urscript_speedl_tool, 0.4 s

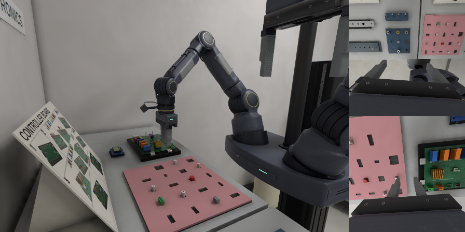R -32 263 713, 0 100 0, -44 0 90, 36. L 198 -11 310, 0 100 0, -35 0 94, 110. Base. Camera 347, 0 21 98, 100 -1 0

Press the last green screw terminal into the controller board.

speedl(in_tool([0.105, -0.206, 0.001, 0.00, 0.00, 0.00]), a=5) # right
rq_move(171) # right
speedl(in_tool([0.000, 0.000, 0.000, 0.00, 0.00, 0.00]), a=5) # left
rq_move(0) # left
set_base([0.000, 0.000, 0.000])
